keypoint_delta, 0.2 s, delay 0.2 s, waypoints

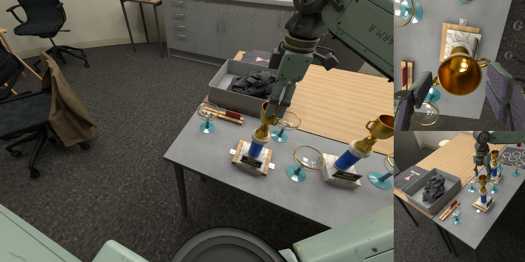R 214 300 380, 0 100 0, -29 0 -96, 69. Base. Camera 1338, 0 74 67, 100 0 0

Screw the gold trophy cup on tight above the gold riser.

R499500500425501488576500511 B500500500
